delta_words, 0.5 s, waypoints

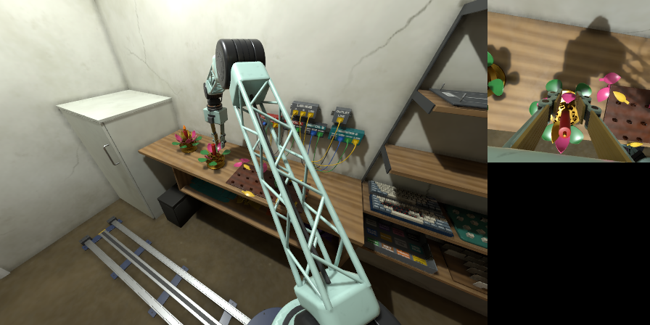R -162 553 954, 3 100 1, 88 -2 -48, 36. Base. Head -20 37. Camera 682, 0 60 80, 100 0 0

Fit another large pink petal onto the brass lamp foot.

R down 10 near 1 close 3 B500500500
